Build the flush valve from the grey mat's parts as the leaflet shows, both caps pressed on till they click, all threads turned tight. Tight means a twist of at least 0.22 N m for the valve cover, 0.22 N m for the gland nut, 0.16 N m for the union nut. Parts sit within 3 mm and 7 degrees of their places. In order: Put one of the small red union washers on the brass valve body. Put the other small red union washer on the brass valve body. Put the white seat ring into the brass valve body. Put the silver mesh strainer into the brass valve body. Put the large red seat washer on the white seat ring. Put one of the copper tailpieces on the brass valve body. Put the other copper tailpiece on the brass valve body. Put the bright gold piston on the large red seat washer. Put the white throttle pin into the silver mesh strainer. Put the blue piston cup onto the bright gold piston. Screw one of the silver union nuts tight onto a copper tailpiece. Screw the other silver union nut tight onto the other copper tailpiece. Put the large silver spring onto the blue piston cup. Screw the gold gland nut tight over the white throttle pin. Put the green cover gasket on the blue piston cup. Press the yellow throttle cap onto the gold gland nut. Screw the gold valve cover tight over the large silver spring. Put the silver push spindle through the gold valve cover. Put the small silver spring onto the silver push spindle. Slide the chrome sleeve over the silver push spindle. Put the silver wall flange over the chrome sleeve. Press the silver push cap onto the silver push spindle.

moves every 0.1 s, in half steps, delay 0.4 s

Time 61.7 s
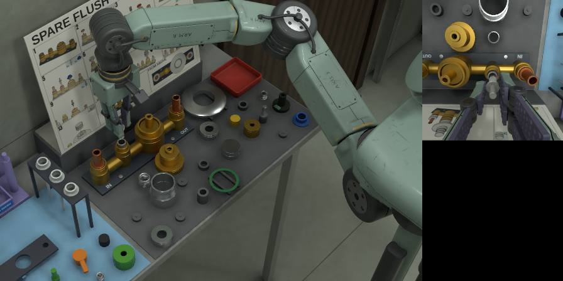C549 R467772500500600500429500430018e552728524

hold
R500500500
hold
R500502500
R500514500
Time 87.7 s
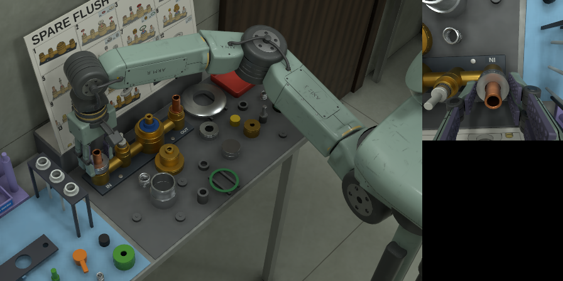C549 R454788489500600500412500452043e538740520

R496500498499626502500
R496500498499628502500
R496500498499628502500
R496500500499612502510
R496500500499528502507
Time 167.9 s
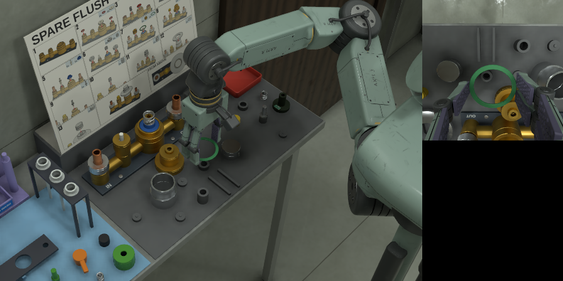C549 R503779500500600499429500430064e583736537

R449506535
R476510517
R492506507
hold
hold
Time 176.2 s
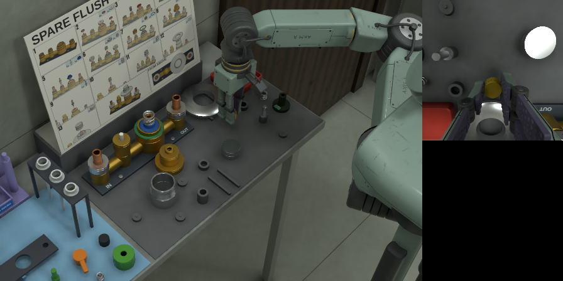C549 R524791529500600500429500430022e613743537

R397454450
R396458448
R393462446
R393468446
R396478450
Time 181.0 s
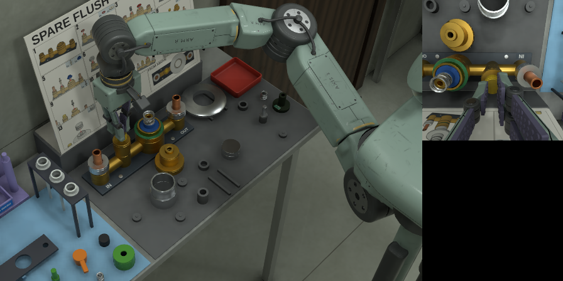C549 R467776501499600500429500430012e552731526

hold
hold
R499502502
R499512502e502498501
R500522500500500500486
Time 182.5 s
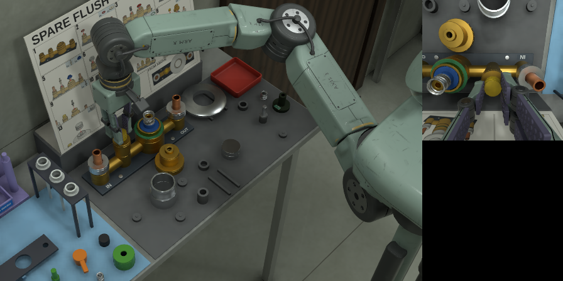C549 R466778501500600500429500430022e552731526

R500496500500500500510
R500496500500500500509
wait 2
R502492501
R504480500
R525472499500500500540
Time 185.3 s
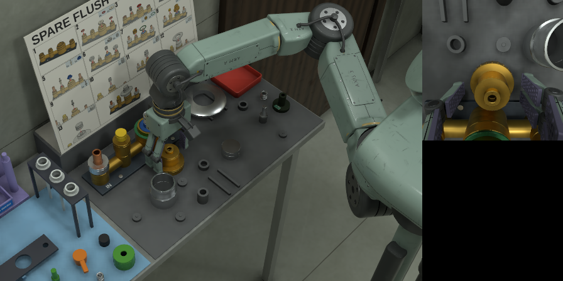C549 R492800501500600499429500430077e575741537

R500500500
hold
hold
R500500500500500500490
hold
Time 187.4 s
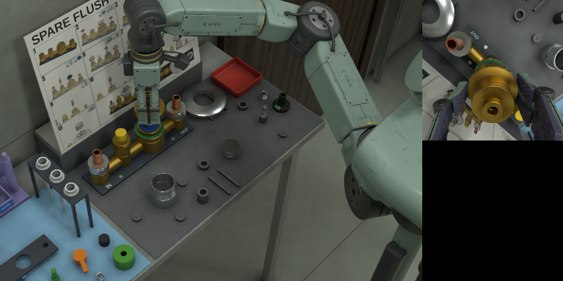C549 R481773514500600500505500400065e565736533

R500510500
R500524500
R500540500
R500546500
R500538500
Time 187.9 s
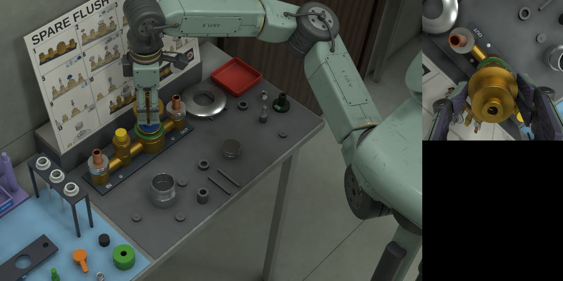C549 R481774515500600500505500400065e566737534

R500522500
R501512498
R501510498
R502506501
hold
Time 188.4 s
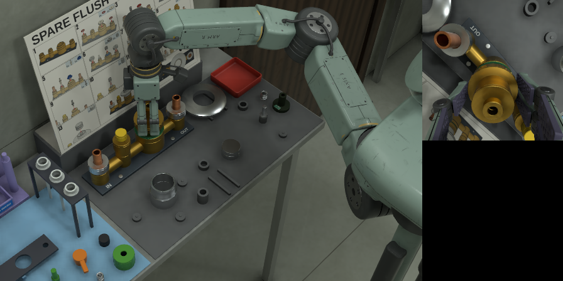C549 R481784515500600500505500400065e566742535

R500498500
hold
R500498500498508499500
R500498500498548499500
R500498500500592500500
R500498500500616500500
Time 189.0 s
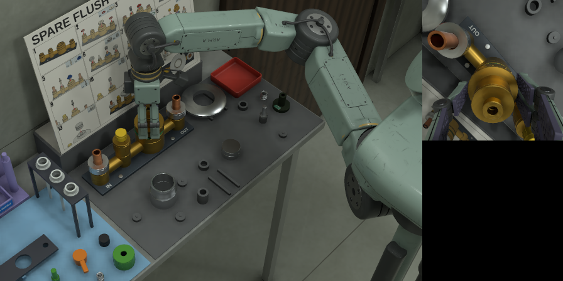C549 R481785515500600500505500400065e567742535

R500498500500620500500
R500498500500624500500e505472494
R500498500500622500500
R500498500500622500500
R498498499500622500500
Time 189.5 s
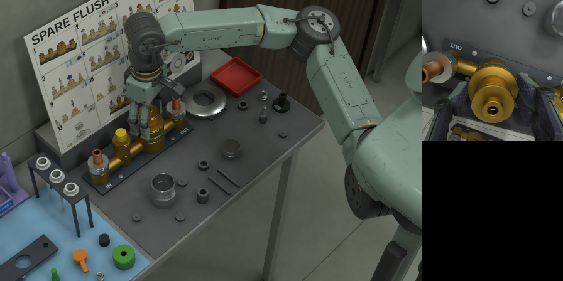C549 R481785515500600500436500423065e567739535

R498498499502622501500
R498498499502624501500
R498498499500624500500e502490496
R498498499500624500500
R498498499500622500500e500500500
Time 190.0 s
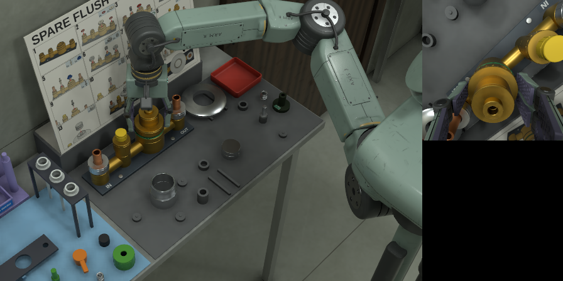C549 R481785515500600500402500520065e569732533

R497500501500608500510e498508504
R497500501500528500506
R497500501500438500500
R500500500500388500500
R502500501500378500500
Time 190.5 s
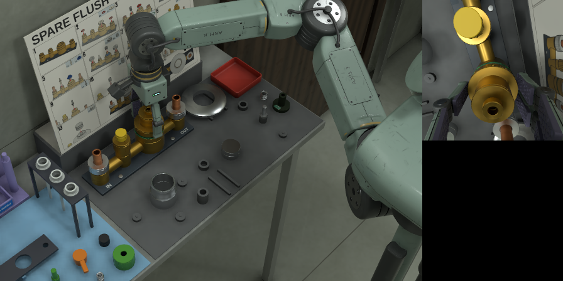C549 R481785514500600500469500595065e569730532

R501500498500378500500
R500502500500378500500
R500502500500380500500
R500500500500380500500
R500500500500376500500
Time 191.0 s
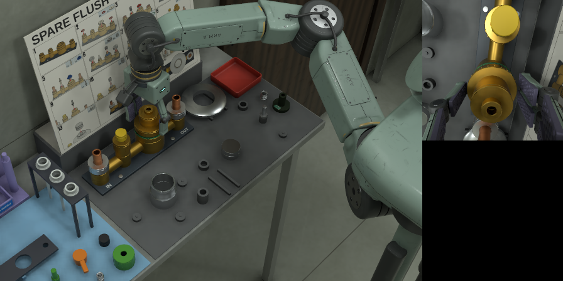C549 R481785515500600500409500542071e568736534

R500500500500378500500e503496499
R500500500500376500500
R500498500500378500500
R500500500500376500500
R500502500500394500486
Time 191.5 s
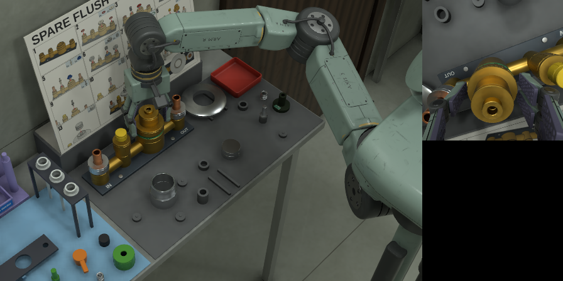C549 R481786515500600500420500440071e567741535

R500500500500472500500
R500500500500564500500
R500500500500612500500
R500500500500622500500
R500500500500620500500
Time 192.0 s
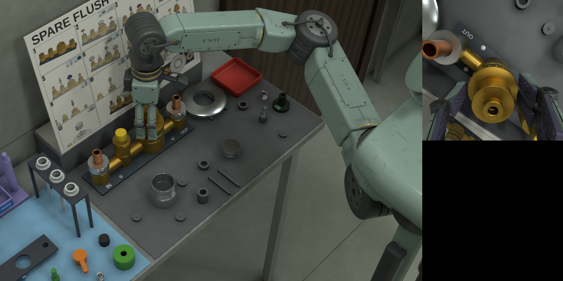C549 R481786515500600500490500400065e567744536

R498500499500622500500
R498500499501624498500
R498500499501624498500
R500498500500622500500
R500498500500624500500
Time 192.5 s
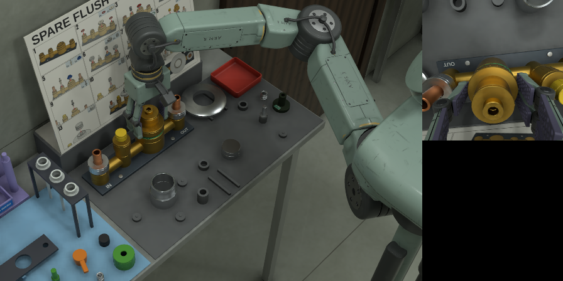C549 R481786515500600500410500457065e568738535

R498498499500622500500
R498498499500622500500
R497498501500620500500e500488496
R499498502500606500510
R499498502500528500506
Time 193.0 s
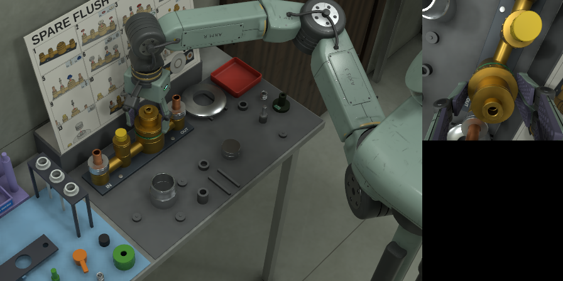C549 R481786515500600500420500560065e569731533

R500498500500438500500
R498500499500388500500
R500502500500378500500
R500502500500378500500
R501500498500376500500
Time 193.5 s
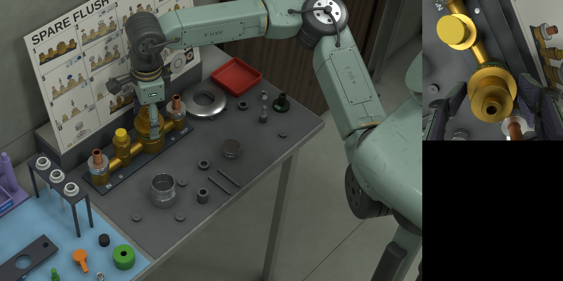C549 R481785515500600500454500589071e569730532

R500500500500376500500
R500500500500376500500
R502500501500380500500
R500500500500378500500
R500500500500378500500e498498499
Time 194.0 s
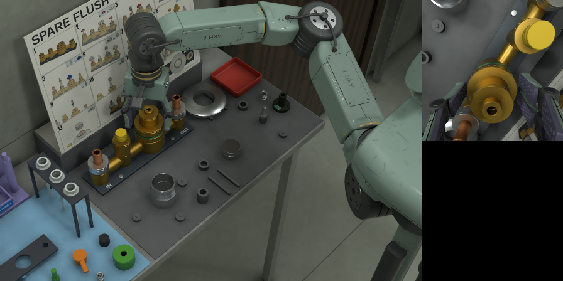C549 R481785514500600500400500500071e568738535

R498500499500378500500
R500498500502378501500
R500502500500392500486
R500502500500472500500
R500500500500562500500
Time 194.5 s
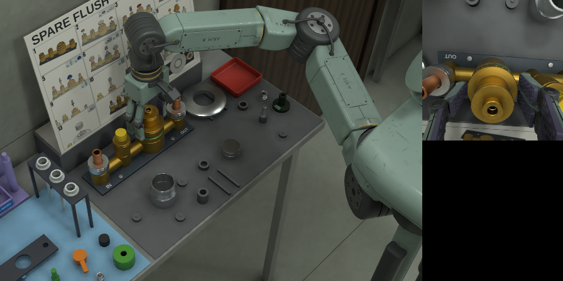C549 R481785515500600500452500413071e567741535

R500500500500612500500
R500500500500622500500
R500500500500622500500e505468494
R500498500500624500500
R500498500500622500500
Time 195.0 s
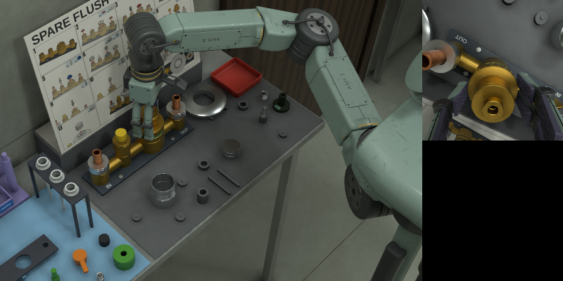C549 R481786515500600500453500412065e567741535

R498498499500624500500
R498498499500622500500
R498498499500624500500
R498498499500624500500e499480493
R498498499501622498500e497496496
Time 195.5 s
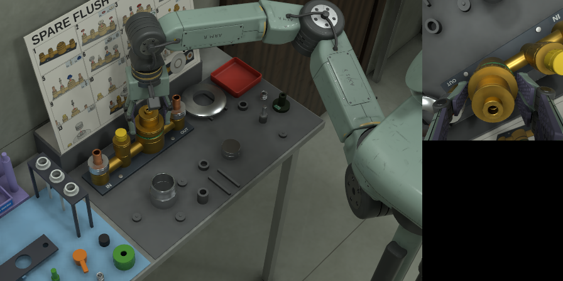C549 R481786515500600500400500509065e569734534

R498498499500624500500
R498498499500616500500e497506501
R497498501500576500500
R497498501500530500500e496514504
hold
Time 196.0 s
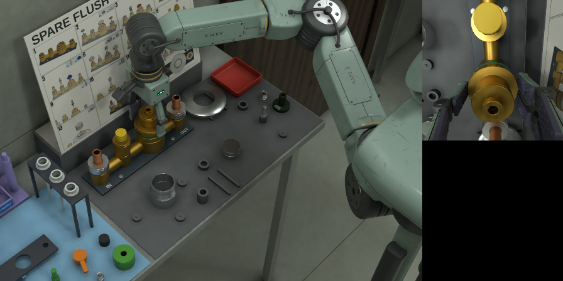C549 R481786515500600500452500588065e569730532

hold
R497498501499450502510
R497498501499402502506
R500500500500378500500
R500500500500380500500
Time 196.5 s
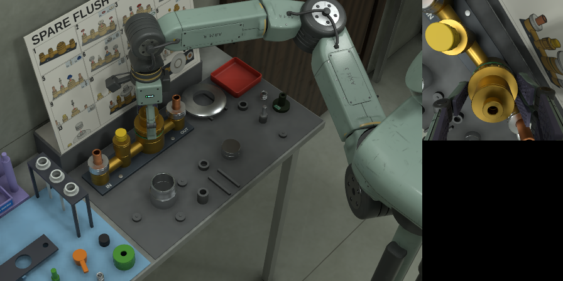C549 R481786514501600500482500598065e569731533

R500500500500376500500
R500500500500374500500
R500502500500376500500
R500500500500376500500
R500500500501380498500e498498499
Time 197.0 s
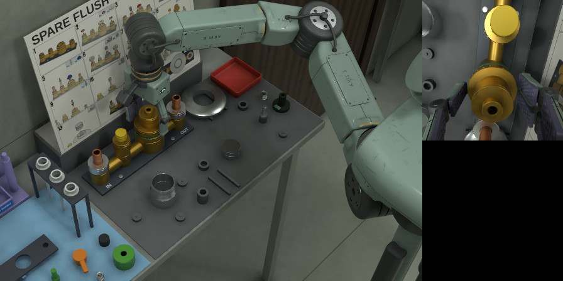C549 R481785514500600500410500544071e568738535

R500500500500380500500e499488497
R500498500500378500500
R502500501500376500500
R500502500500380500500
R498500499500394500486
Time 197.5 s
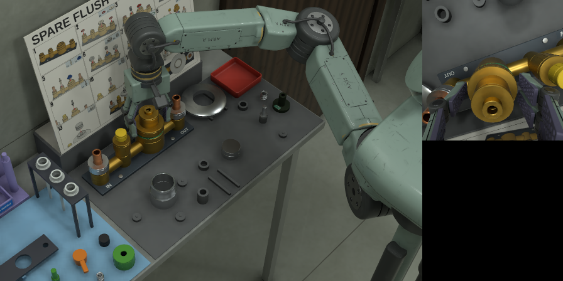C549 R481785514500600500419500441071e567740535

R500500500500474500500
R500500500500560500500
R500500500500612500500
R500500500500622500500
R500500500500622500500
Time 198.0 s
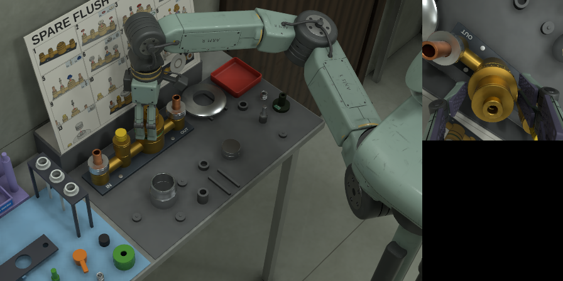C549 R481785515500600500490500400068e566744536

R500500500500624500500
R500500500500622500500
R498500499500620500490
R498500499500622500500
R498500499500622500500
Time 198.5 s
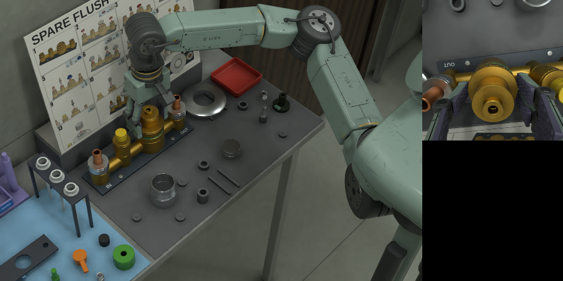C549 R481786515500600500405500468065e568738535

R498500499501624498500
R498498499501624498500
R498498499500622500500e500488496
R497498501500606500510e500502500
R497498501499526502506
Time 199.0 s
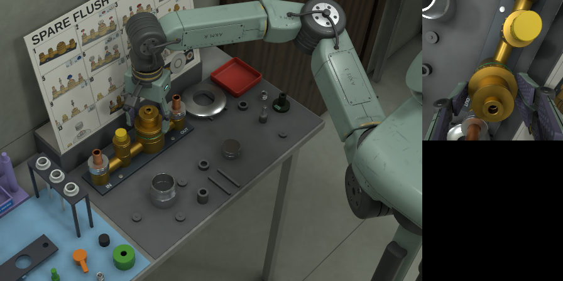C549 R481786515500600500427500568065e569732533

R497498501500434500500
R500502500500384500500
R502502501500374500500
R502500501500372500500
R500500500500372500500
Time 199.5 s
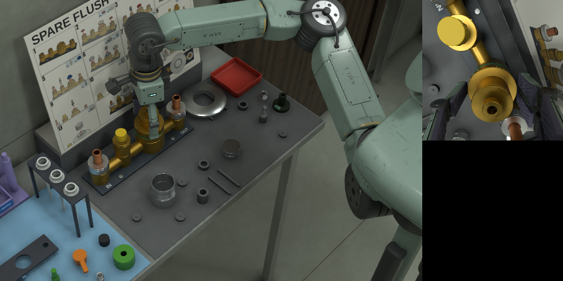C549 R481785515500600500452500588071e569732533

R499500497500372500500
R500500500500372500500
R500500500500374500500
R500500500500372500500e503494499
R500500500500374500500
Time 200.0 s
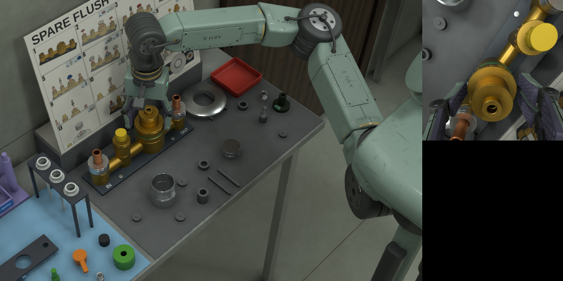C549 R481786515500600500400500495071e568739535

R500498500500390500486
R500502500500472500500
R500502500500564500500
R500500500500618500500
R500500500501626498500
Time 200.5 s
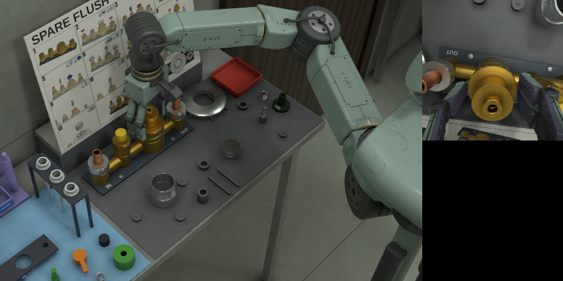C549 R481785515500600499457500410070e567741535

R500500500501626498500
R500500500500626500500
R500498500500628500500
R498498499500626500490
R498498499500626500500
